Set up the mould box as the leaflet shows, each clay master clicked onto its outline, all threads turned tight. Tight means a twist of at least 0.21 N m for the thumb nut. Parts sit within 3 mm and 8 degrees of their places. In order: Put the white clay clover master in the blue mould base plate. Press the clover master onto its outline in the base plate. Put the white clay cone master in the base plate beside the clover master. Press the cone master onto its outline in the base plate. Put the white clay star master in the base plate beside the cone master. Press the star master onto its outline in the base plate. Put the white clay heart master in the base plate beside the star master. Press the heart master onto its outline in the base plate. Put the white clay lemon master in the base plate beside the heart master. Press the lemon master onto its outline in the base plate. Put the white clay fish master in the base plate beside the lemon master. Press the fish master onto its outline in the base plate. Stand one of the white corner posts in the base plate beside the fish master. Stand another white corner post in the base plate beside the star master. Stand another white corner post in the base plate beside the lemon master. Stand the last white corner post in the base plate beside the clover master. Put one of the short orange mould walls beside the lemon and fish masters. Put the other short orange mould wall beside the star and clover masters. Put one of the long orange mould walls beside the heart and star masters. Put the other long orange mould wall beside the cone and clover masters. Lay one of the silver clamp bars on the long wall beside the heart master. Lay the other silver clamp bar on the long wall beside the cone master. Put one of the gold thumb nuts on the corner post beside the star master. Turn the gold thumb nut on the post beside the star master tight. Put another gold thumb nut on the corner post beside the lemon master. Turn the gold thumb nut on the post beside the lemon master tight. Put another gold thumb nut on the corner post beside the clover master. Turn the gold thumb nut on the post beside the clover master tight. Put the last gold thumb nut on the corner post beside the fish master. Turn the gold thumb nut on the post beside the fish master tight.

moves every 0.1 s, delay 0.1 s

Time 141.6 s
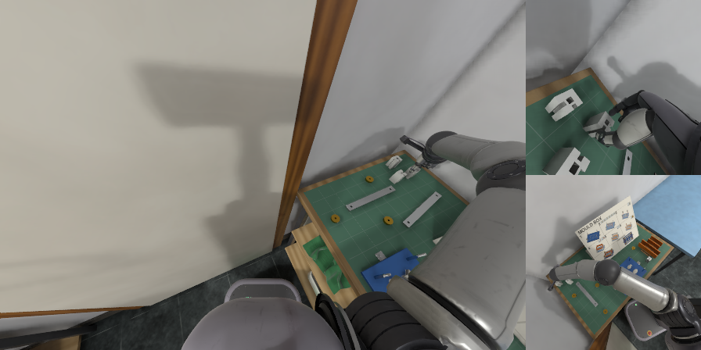C554 R644629351500600499589501546019t513517604i513561606m505537563r492534555e591551280 E500554

Rt500504500i500494500
Rt500504500i500494500
Rt500504500i500494500
Rt500505499i500494498m500500499
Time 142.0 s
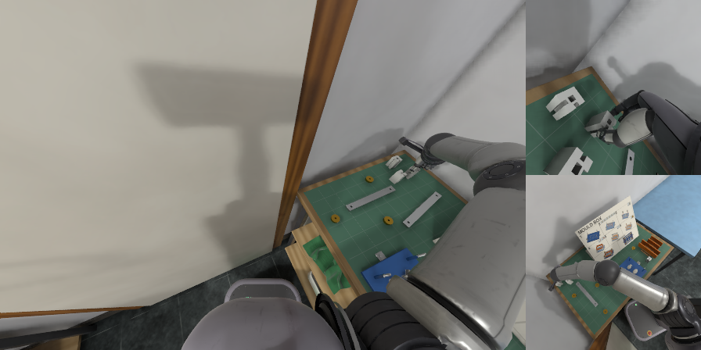C554 R644630351500600499589500546013t513520605i513555606m505537563r492534555e591552280 E500554

Rt500511497i501489496m500500497r500500498
Rt501516495i502485494
R499497500t501516495m500500497r500500497
R499487499t502517495i503485495m500500497
